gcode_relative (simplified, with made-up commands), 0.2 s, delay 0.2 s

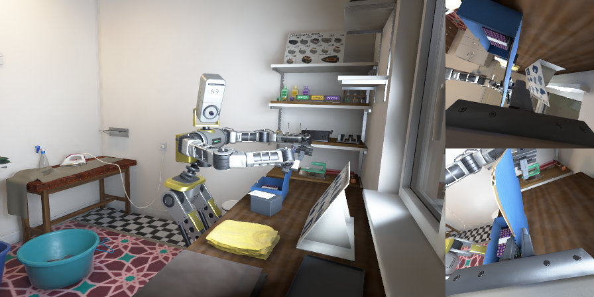R 531 -27 186, -18 87 -45, 98 13 -13, 8. L 554 232 199, -1 -89 -46, 99 6 -12, 0. Base. Camera 826 -1464 507, -41 90 -16, 91 42 3

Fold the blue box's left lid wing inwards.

T1 G91 G1 X0.0 Y0.0 Z0.0 A0.0 B0.0 C0.0 S0.0
T2 G91 G1 X-17.4 Y-13.0 Z-4.3 A0.2 B-0.2 C0.0 S15.4
